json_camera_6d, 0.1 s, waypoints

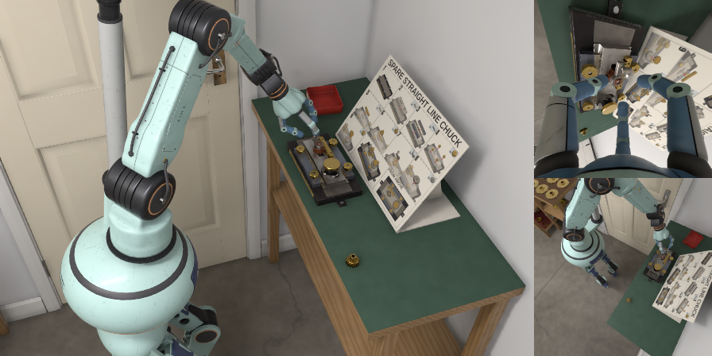R 121 -143 1720, 57 59 57, 82 -43 -38, 47, tips 0 -32 146, 27 16 146, -27 16 146. Base. Camera 1215, -1 -72 -70
{"arm": {"position": [0.121, -0.143, 1.720], "rotation": [-0.027, -0.686, 0.727, 0.821, -0.430, -0.375], "gripper": 0.047, "thumb": [0.000, -0.032, 0.146], "index": [0.027, 0.016, 0.146], "middle": [-0.027, 0.016, 0.146]}, "base": [0.000, 0.000, 0.000]}

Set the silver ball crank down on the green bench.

{"arm": {"position": [0.124, -0.151, 1.731], "rotation": [-0.053, -0.692, 0.720, 0.807, -0.454, -0.377], "gripper": 0.047, "thumb": [0.000, -0.032, 0.146], "index": [0.028, 0.016, 0.146], "middle": [-0.028, 0.016, 0.146]}, "base": [0.000, 0.000, -0.001]}
